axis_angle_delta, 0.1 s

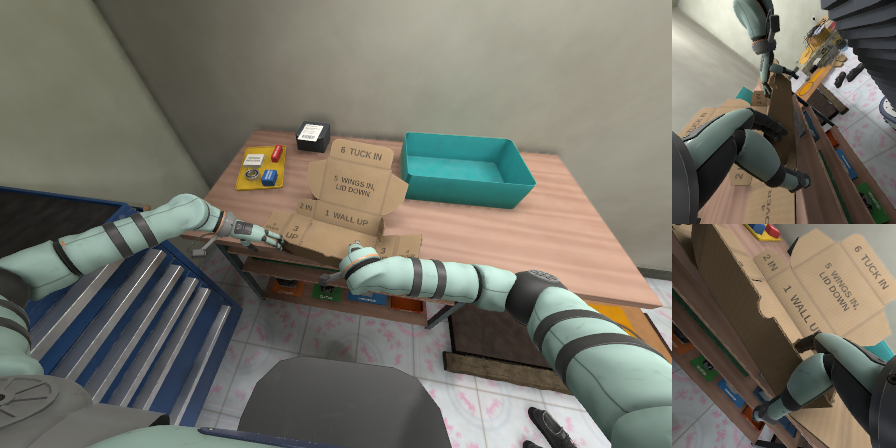R 414 2 812, 0 0 -100, 100 5 0, 81, tips 13 -6 103, 18 89 104, 4 99 103. L 433 243 839, 11 -18 -98, -12 97 -19, 59, tips 12 -3 104, 18 -76 106, 4 -75 105. Base. Head 6 46. Camera 130 11 1369, 61 8 -79, 11 -99 -1

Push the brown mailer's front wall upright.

right position: -0.1 0.0 -0.6; rotation: 0.09 0.99 0.09 1.9; gripper: 7.7; thumb: 0.0 -0.4 0.0; index: 0.0 0.0 0.1; middle: 0.1 -0.6 0.2
left position: 2.2 -2.7 -0.4; rotation: 0.36 0.20 -0.91 3.8; gripper: 6.0; thumb: 0.0 0.0 0.0; index: 0.0 0.0 0.0; middle: 0.0 -0.2 0.0
base: 0.0 0.0 0.0
